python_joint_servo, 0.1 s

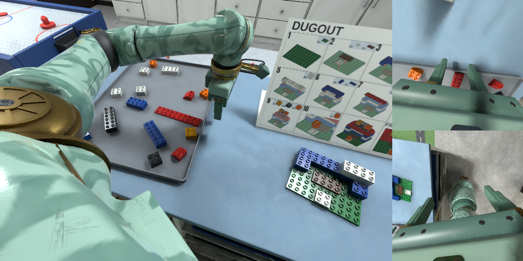R joints 158 75 -98 129 -112 148 -141, 339 -323 296, 0 0 -100, -63 -78 0, 110. L joints 82 61 -62 115 124 -123 31, 490 301 73, 1 -1 -100, -88 -48 -1, 45. Torso joints 179. Base. Head 50 51. Camera 190 58 445, 41 48 -78, 76 -65 0
right.servo_j([2.753, 1.316, -1.719, 2.248, -1.961, 2.582, -2.457])
right.gripper.move(0.110)
left.servo_j([1.424, 1.069, -1.088, 2.011, 2.165, -2.147, 0.549])
left.gripper.move(0.045)
torso.move(0.179)
base.move(0.000, 0.000, 0.000)
head.move(0.866, 0.893)

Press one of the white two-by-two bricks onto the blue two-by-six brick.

right.servo_j([2.754, 1.316, -1.720, 2.249, -1.962, 2.584, -2.458])
left.servo_j([1.345, 1.238, -1.024, 1.993, 2.145, -2.075, 0.364])
